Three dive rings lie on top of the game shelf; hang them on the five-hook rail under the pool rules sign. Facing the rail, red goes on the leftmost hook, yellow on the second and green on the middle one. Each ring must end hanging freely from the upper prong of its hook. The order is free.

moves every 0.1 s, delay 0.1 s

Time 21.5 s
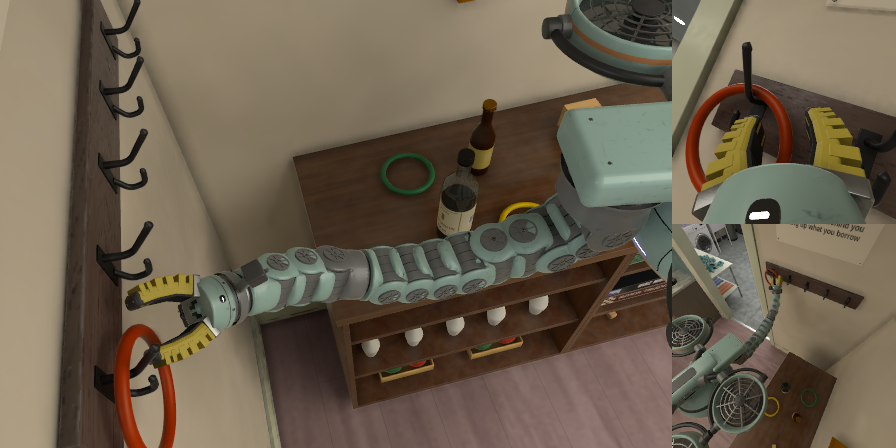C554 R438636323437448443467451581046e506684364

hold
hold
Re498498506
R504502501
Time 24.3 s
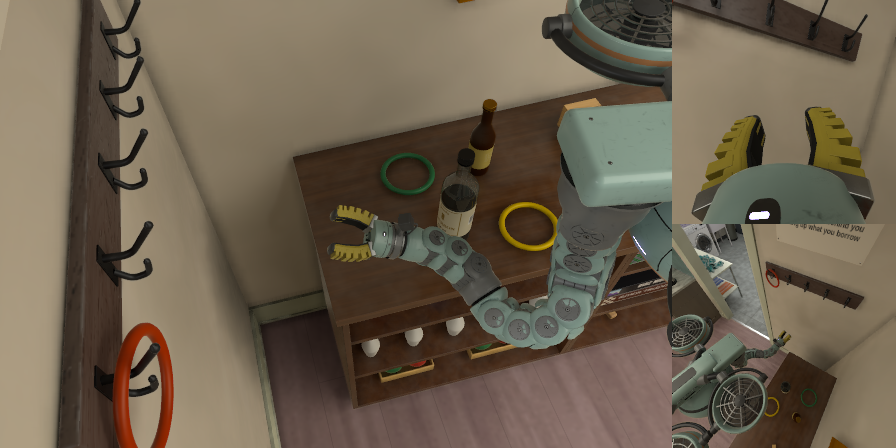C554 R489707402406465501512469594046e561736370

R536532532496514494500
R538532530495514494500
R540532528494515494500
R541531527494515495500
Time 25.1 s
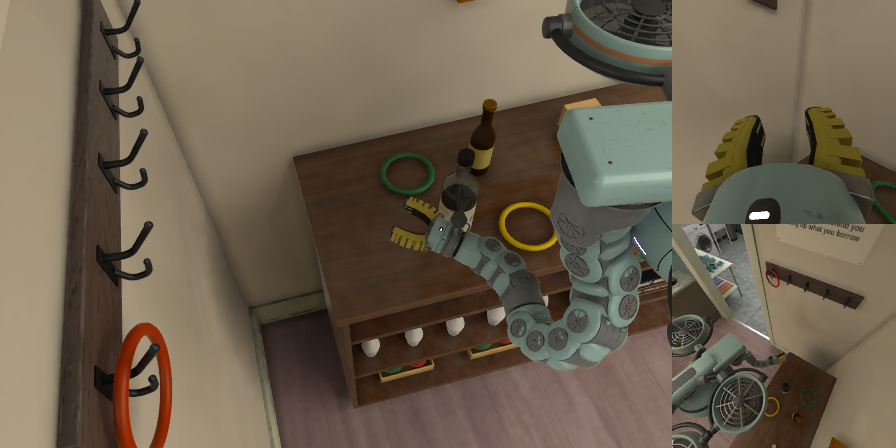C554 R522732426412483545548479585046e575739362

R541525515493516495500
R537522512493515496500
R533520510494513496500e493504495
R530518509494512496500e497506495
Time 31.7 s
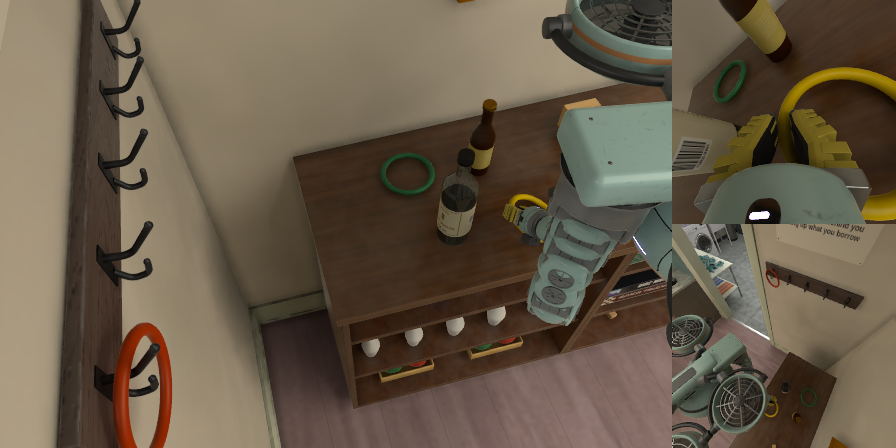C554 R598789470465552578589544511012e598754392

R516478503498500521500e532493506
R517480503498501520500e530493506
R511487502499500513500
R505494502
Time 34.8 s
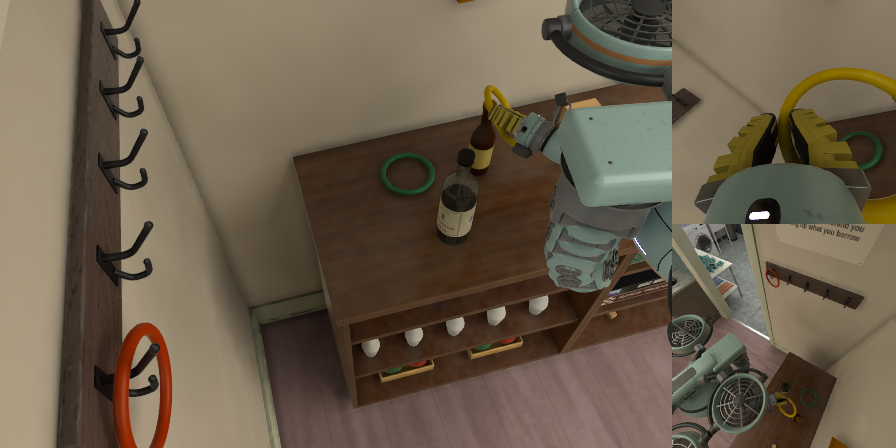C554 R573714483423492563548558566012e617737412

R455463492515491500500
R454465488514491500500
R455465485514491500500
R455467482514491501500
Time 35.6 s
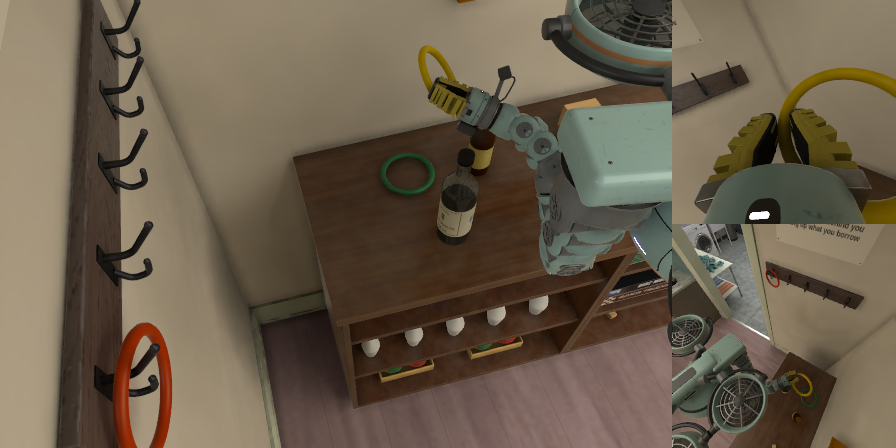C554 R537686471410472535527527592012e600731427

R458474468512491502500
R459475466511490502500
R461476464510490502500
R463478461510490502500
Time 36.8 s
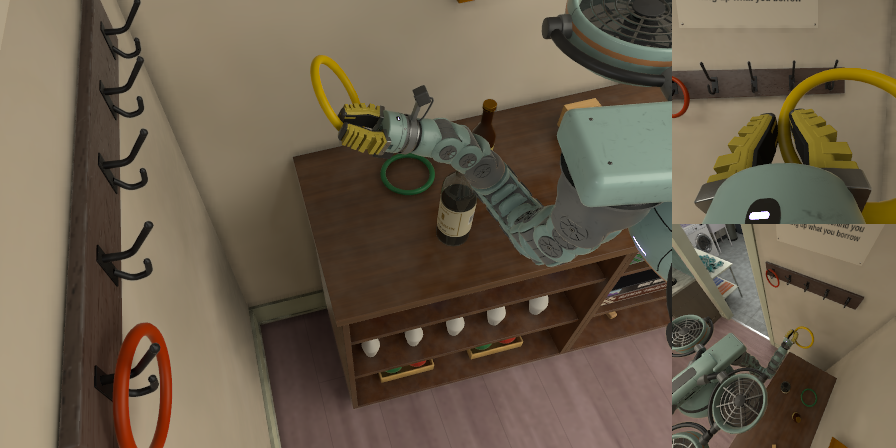C554 R493660421410460484488487598012e566716432

R477486448507491502500e447499465
R478486447507492501500e450496459
R479486447507492501500e455492455
R480487446507493502500
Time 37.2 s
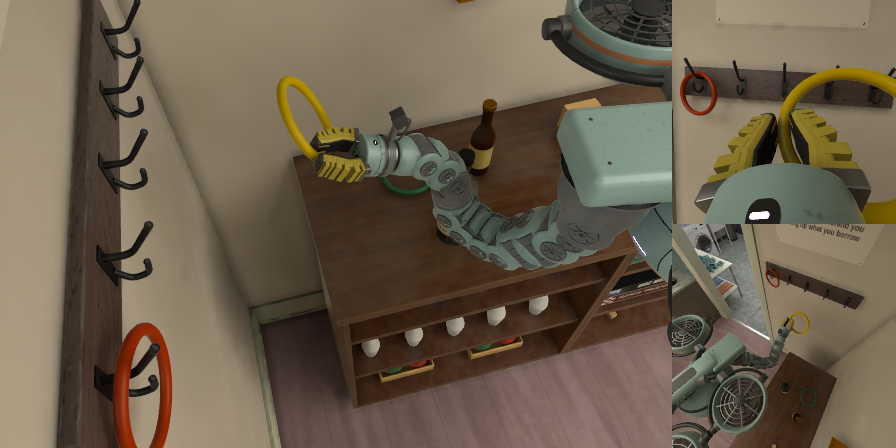C554 R483655400414460469477477595012e544715419

R482487445507493502500
R484486445507493503500
R485485445507493503500
R486485445506494503500e478484470
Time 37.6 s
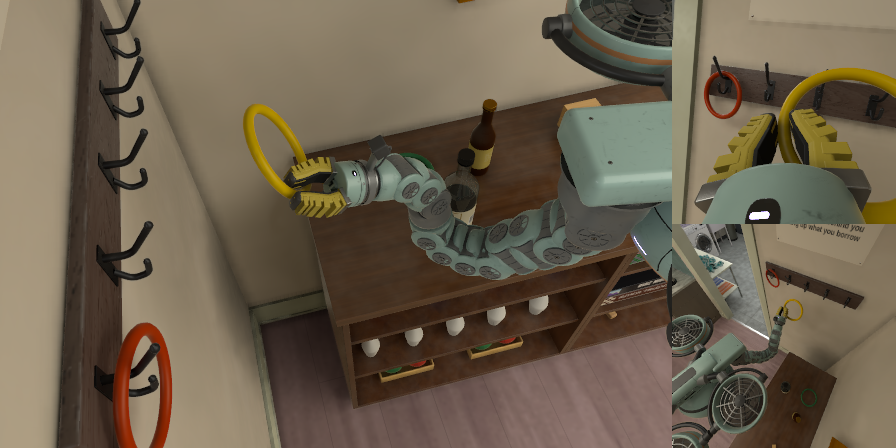C554 R476649378419460457468468589012e531710404

R487485445506495503500e480483469
R488486446506495503500e482484466
R490484446505495503500e484483462
R491486451505496503500
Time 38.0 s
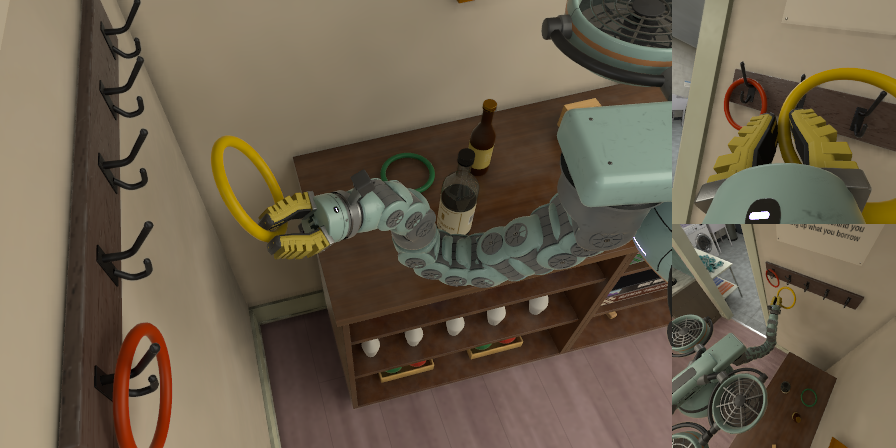C554 R471642355425460447463459584012e523703391

R492488458504497503500
R495490469503498502500
R496493478502499501500
R498496489
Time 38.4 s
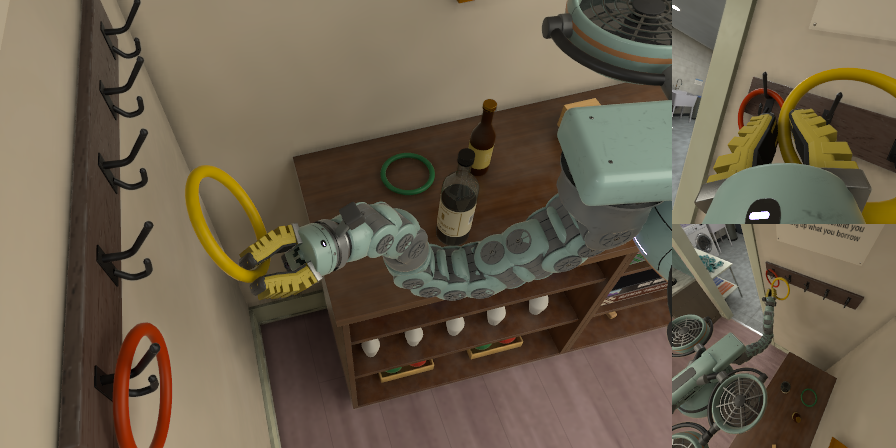C554 R468638339428461443461454580012e519698377

hold
hold
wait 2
R500499501
hold
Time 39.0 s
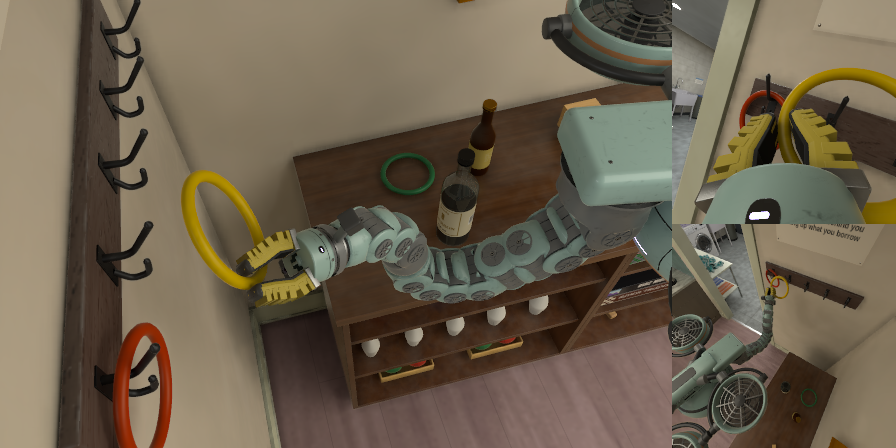C554 R468637338428461442461454580012e518696375

hold
hold
R493499499
R486498497499499500500
R477498494498498500500
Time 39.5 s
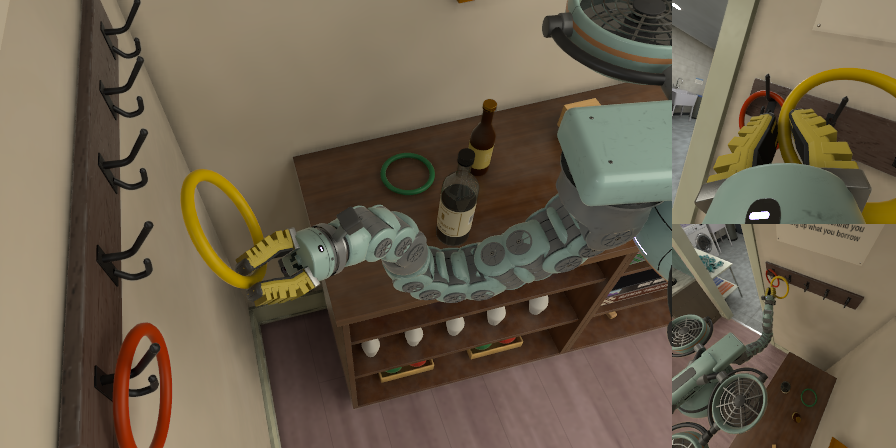C554 R467637338428461442461454580012e518696375

R471501493498498500500
R469503493497499502500
R469507493497499502500
R472514494498499504500
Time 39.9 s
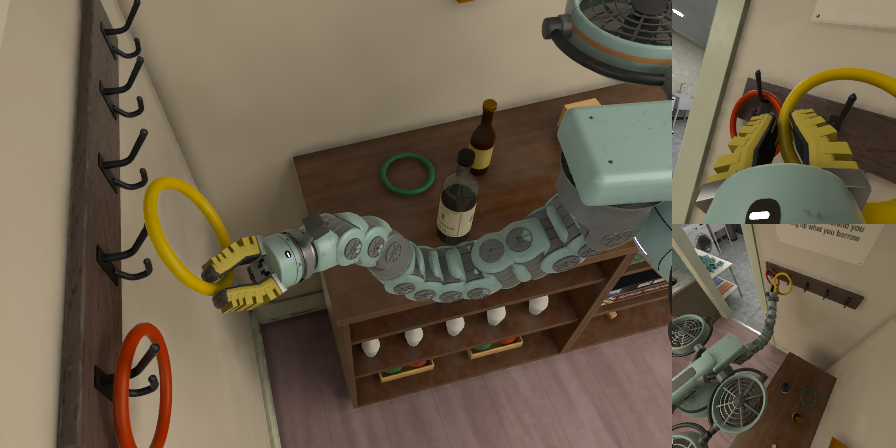C554 R456636335431458441459456580012e513693372

R476518495499500505500
R481521496499500505500
R484519496498501505500
R487520497499500505500
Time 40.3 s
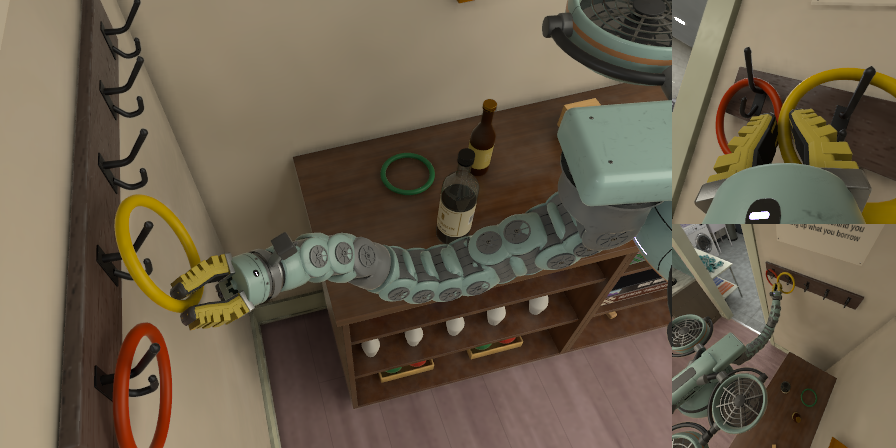C554 R446643333434452442461455581012e510695371

R489519497500501505500
R492515499500501504500
R495511498499500503500
R496506500
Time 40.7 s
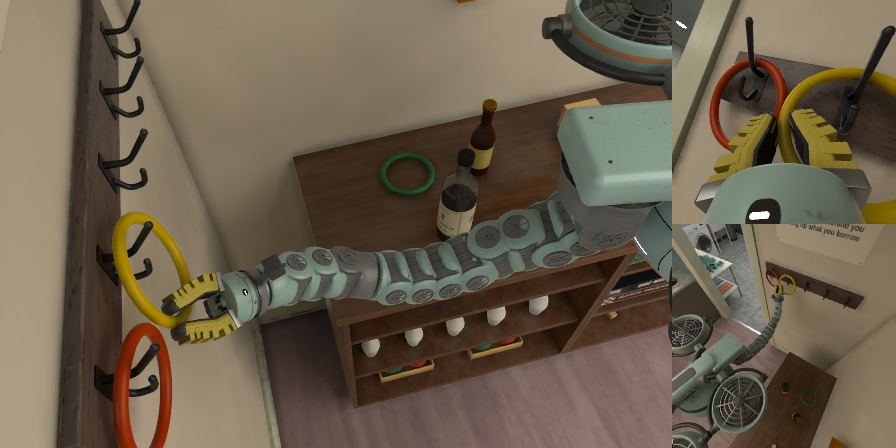C554 R442650332437447443464454581012e509698371

hold
R500500500
hold
hold
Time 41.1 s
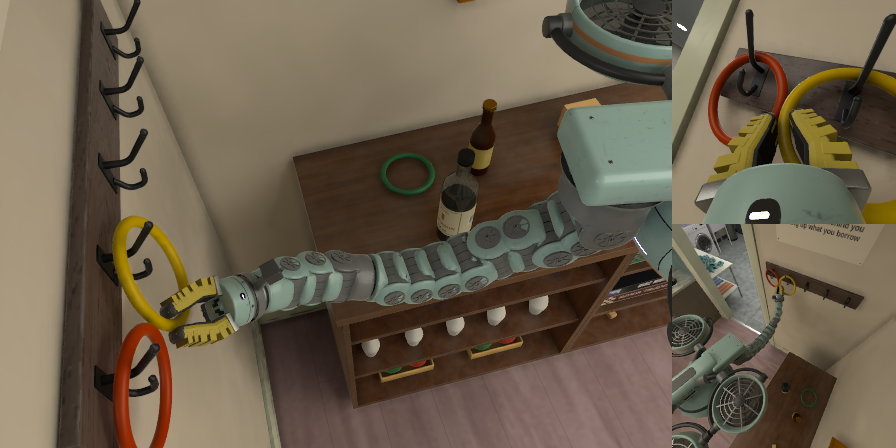C554 R441652332438446443465454582012e509699371

hold
R500501500
R500502500500500500538
hold
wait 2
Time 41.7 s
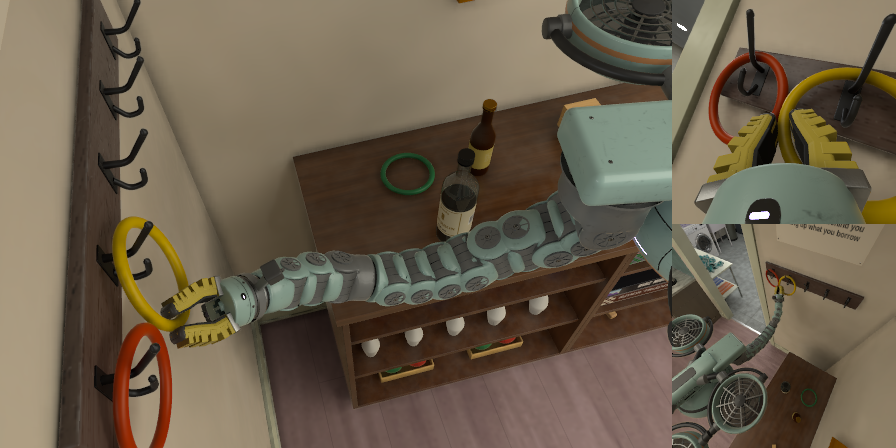C554 R441652332438446443465454582012e509699371

R500500500
hold
hold
hold
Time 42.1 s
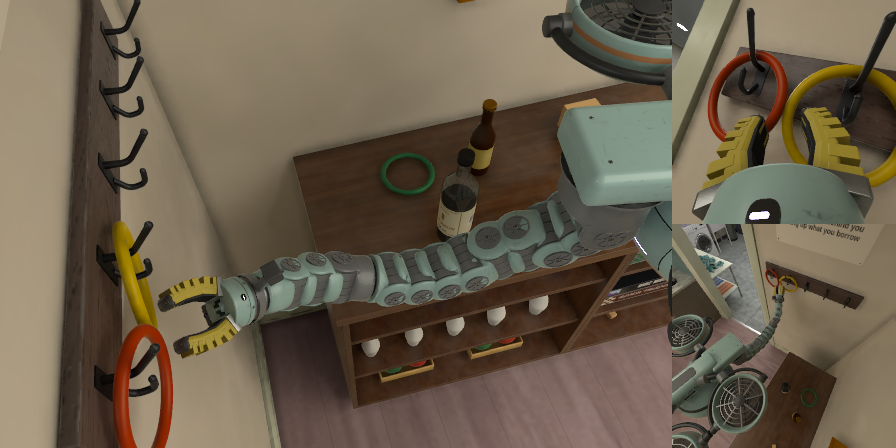C554 R441652332438446443465454582043e509699371

R501500500
R506503504500501500500
R512507510499502500500
R514513521497505499500
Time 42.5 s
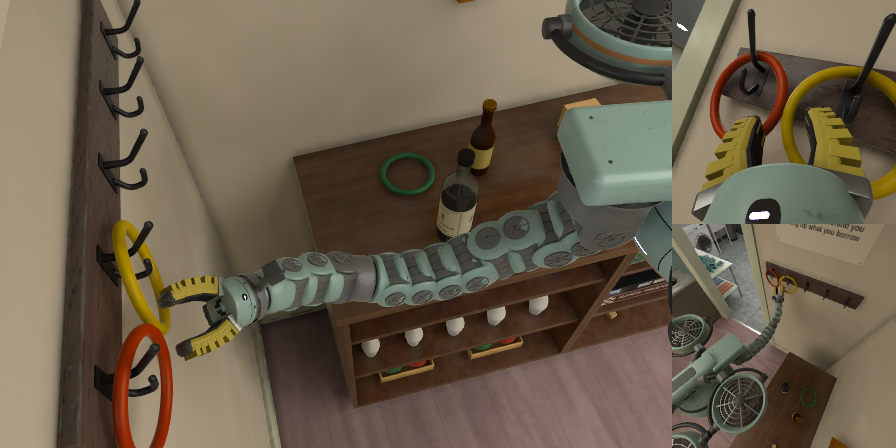C554 R442652332438446443465454582046e510700371

R513517532495508499500
R509521542493511498500
R506524547492513498500
R504525551492514498500
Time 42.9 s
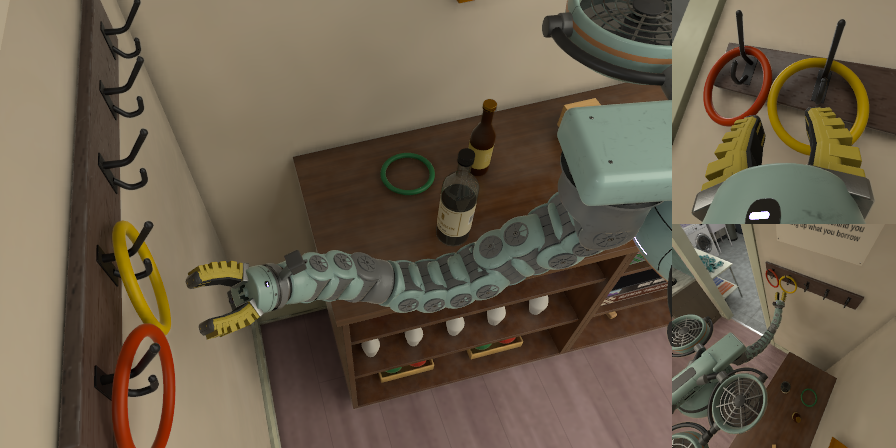C554 R447659344431444453473460588046e516712374

R504525554491515497500
R504525554491516496500
R505523553491517496500e516521512
R506522554491517496500e515519513
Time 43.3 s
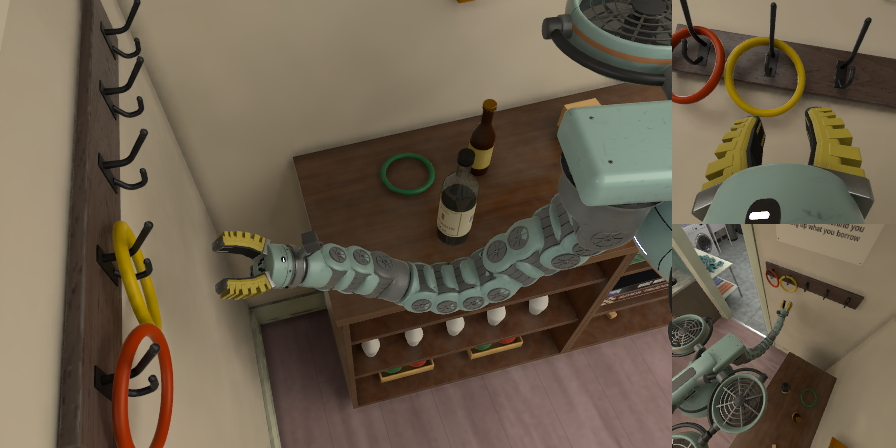C554 R448669365421443475490472595046e524722379

R507522553490517496500e515516509
R507520547491515496500e514511500
R508516541492514497500e511506492
R508515539492513497500e510503489
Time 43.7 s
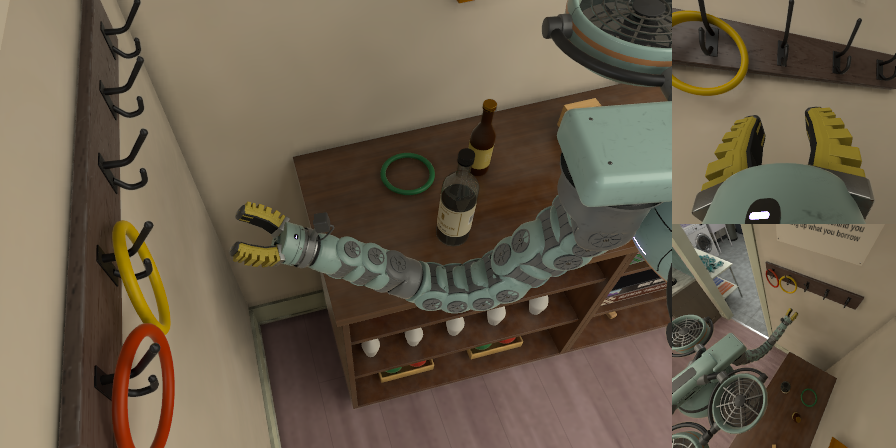C554 R451678385415447500510484598046e530728382

R510517542492515496500e510500488
R512517546491516495500e509497489
R514518547490516494500
R515518546490516494500
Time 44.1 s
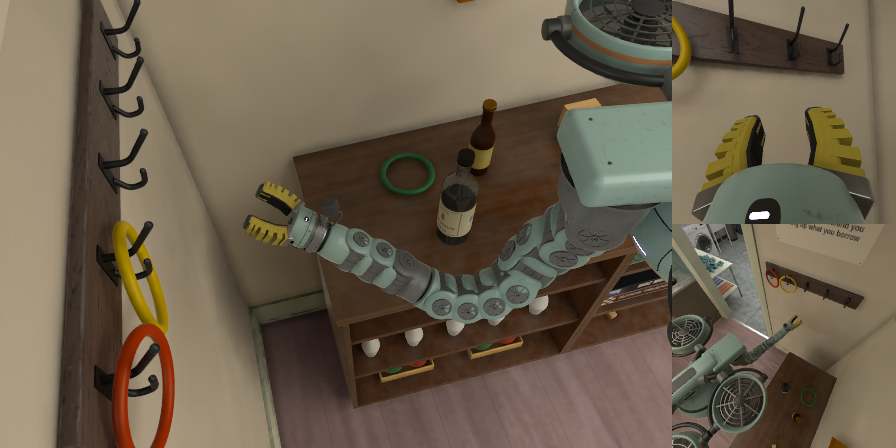C554 R455685403415452523530494595046e534729377

R516516544490516494500
R518517543490516494500
R519516542490516495500
R520514541490517495500
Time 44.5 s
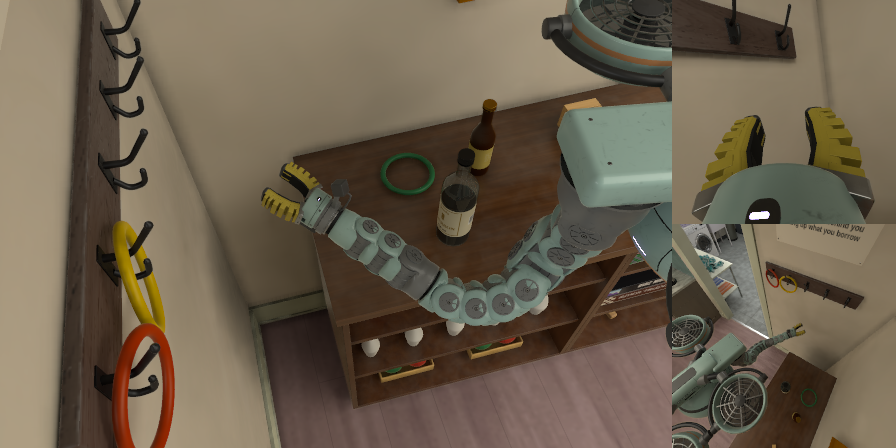C554 R462692421420465548550504587046e536724374

R521514540489517494500
R522514539489516494500
R522513537489515495500
R522512535490515495500
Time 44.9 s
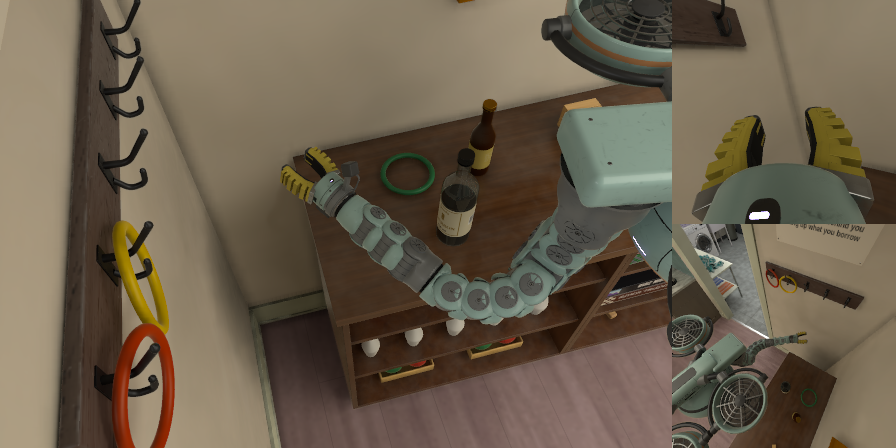C554 R471698438431479569569511572046e537719374

R523512534489515495500
R525513535489516494500e495500512
R526513534489516495500e494502515
R527513533489516495500e494504517
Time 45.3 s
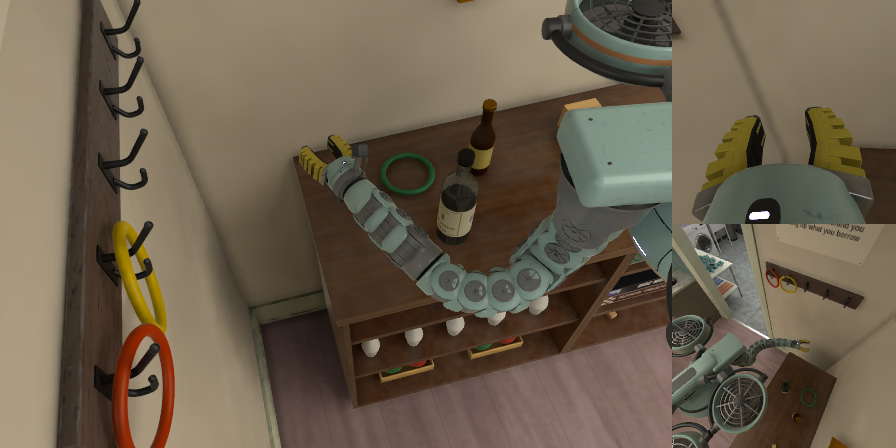C554 R481703452447495585583516553046e535717378

R528511533489516496500e493503521
R529511533489516496500e493501523
R530512533489517496500e493499525
R531511533489517496500
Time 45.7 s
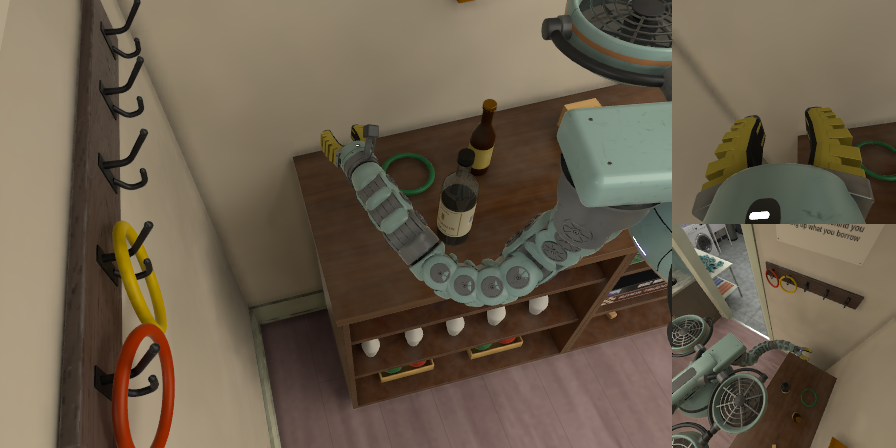C554 R492708465467511594593517531046e533718386

R531511532489517496500
R532513531489517496500
R532513531489517497500
R533513531489517498500
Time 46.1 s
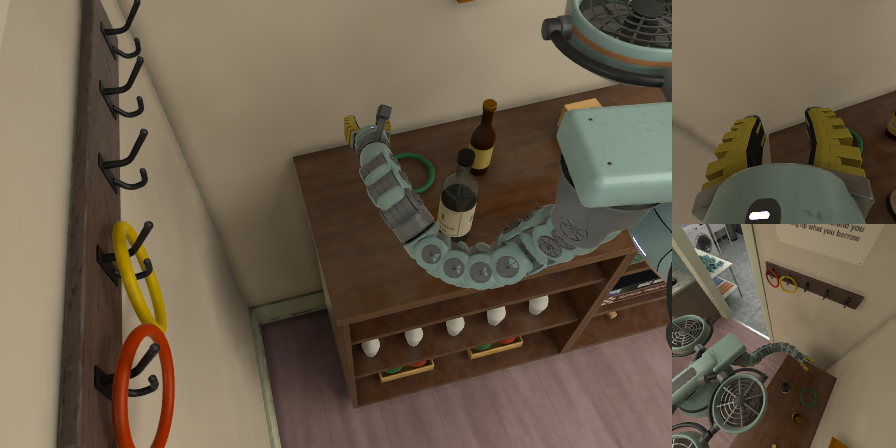C554 R504713478490527596599515506046e531717397

R536513531490517498500
R536513530490517498500
R537514530490517498500
R538513530490518498500
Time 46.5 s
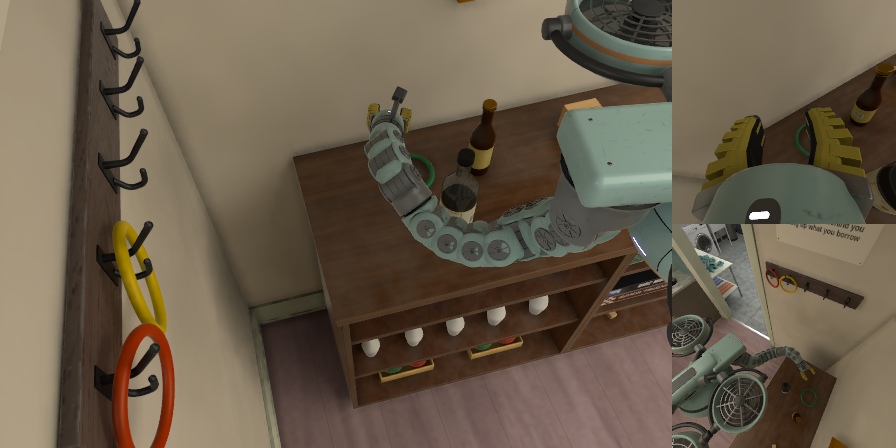C554 R518719491513540591597511481046e531715411

R539513530490517498500
R540514529490517499500
R537513526492515500500
R533512522493514499500
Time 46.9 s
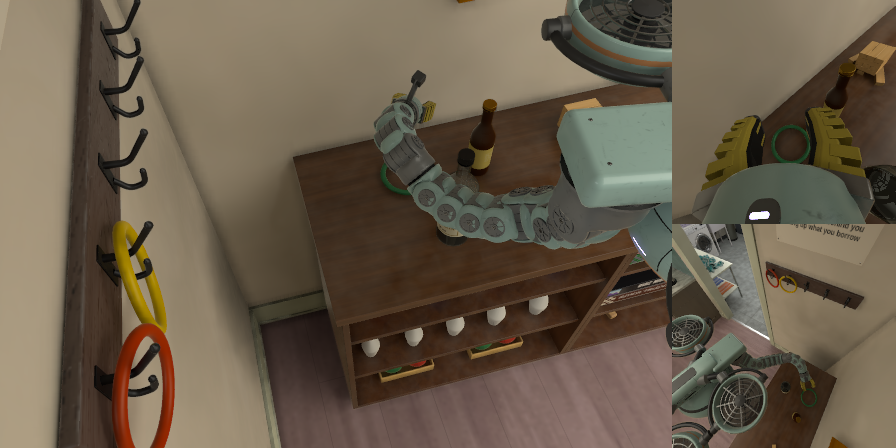C554 R534724503535551578590505457046e535711429

R525508516494510500500
R518506511495507500500
R509502505
hold
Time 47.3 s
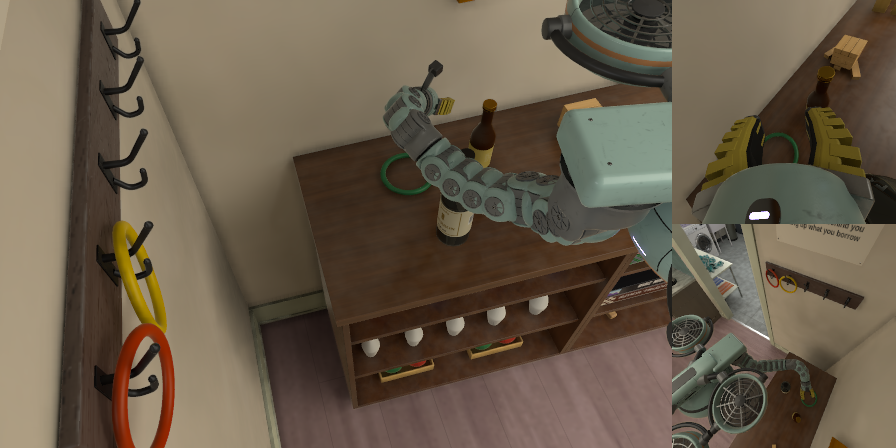C554 R545728510547557567582500443046e540707440

R500500500500500500500
hold
hold
hold
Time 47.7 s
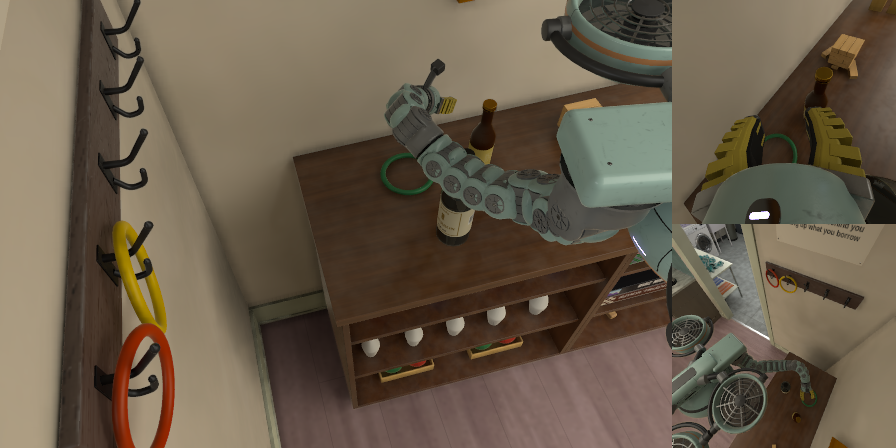C554 R546728511547558566581500442046e541707441

hold
hold
R499501499
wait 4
R501502500
R500506500e501505500
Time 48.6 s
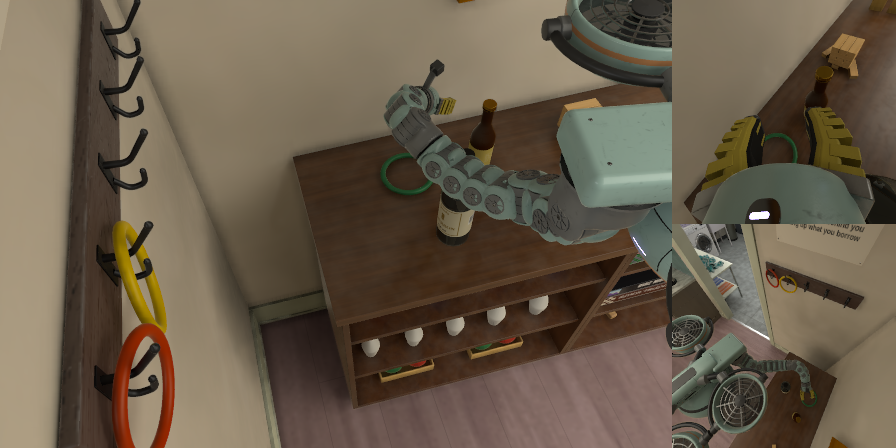C554 R545728510547558567582500442046e541707441

R500511500e501510500
R500515500e500515500
R500518500e500519500
R500523500e500523500
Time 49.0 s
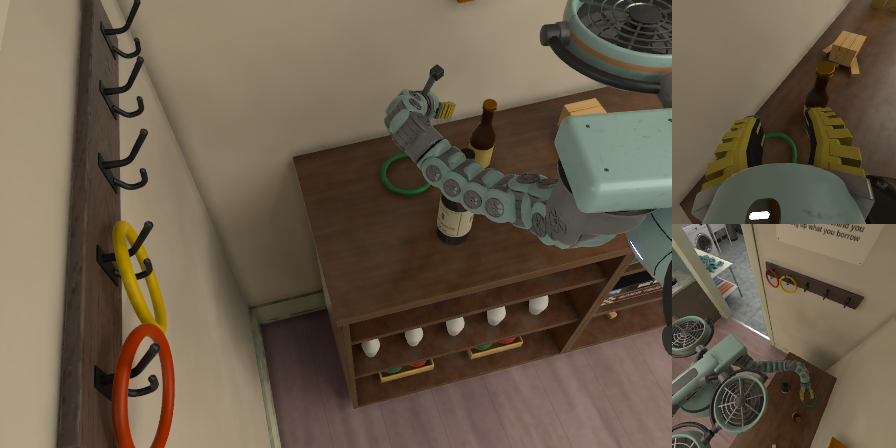C554 R546732511548558567582500442046e541711441

R500528500e500526500
R500529500e500526499
R500523500e501521499
R500519500e500520500
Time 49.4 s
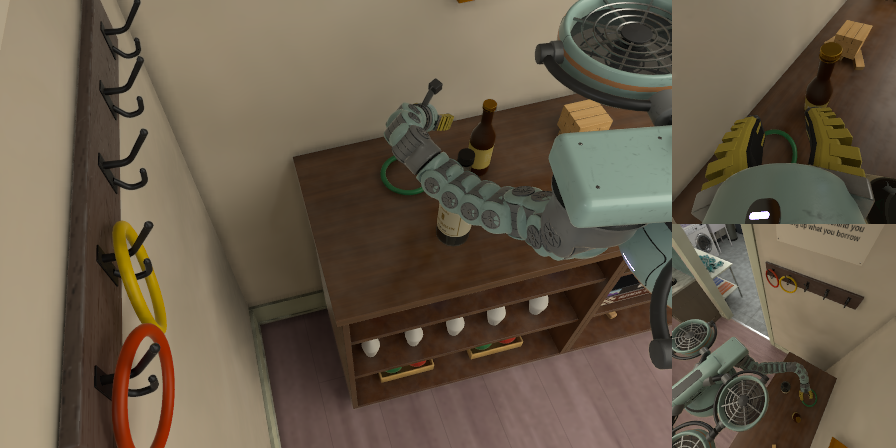C554 R546743511547558567582500442046e541721441

R500521500e500522500
R500524499e500524500
R501524500e500524500
R500521500e500522500
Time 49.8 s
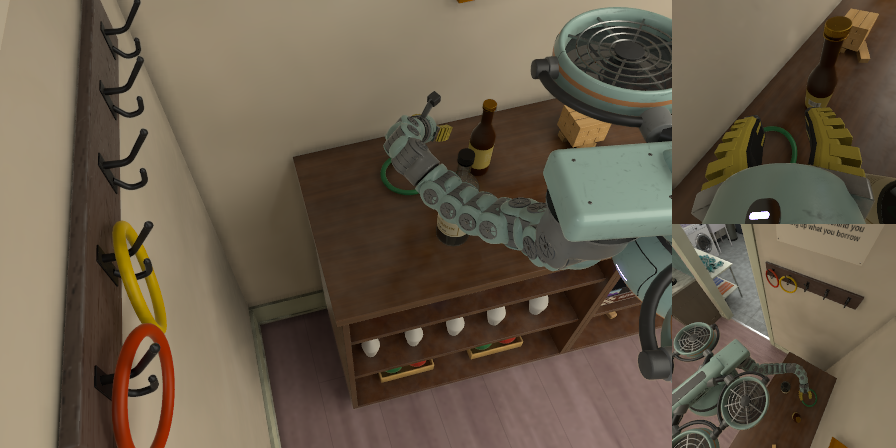C554 R546752510547558567582500442046e541730441

R499522500e500522500
R500523500e500523500
R500523500e500523500
R500523500e500523500
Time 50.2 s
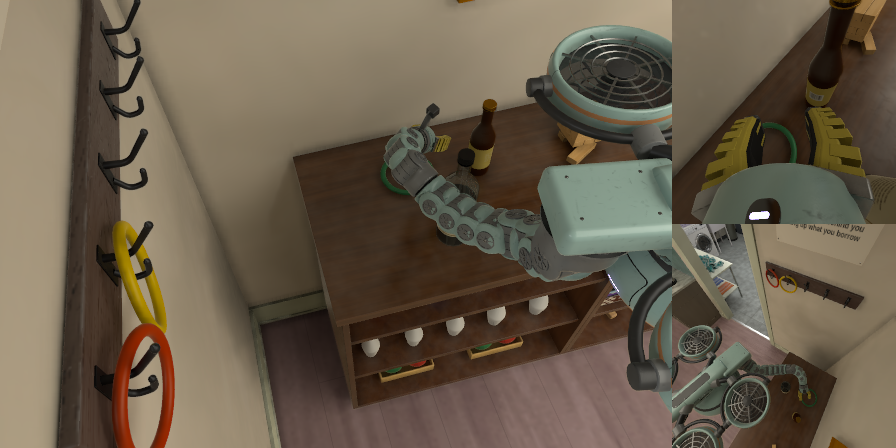C554 R546761511548558567582500442046e541739441

R500524500e500523500
R500523500e500522500
R500520500e500521500
R500521500e500522500
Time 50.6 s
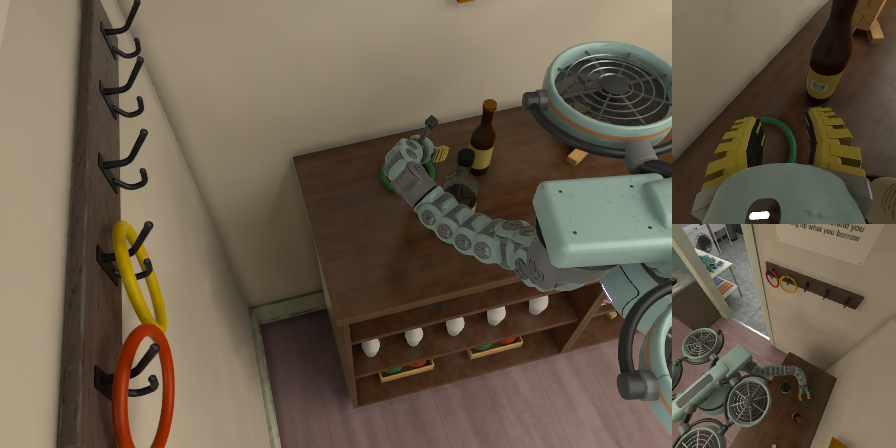C554 R545771510547558567582500442046e541748441

R500522500e500523500
R500524500e500524500
R500524500e500524500
R500524500e500524500
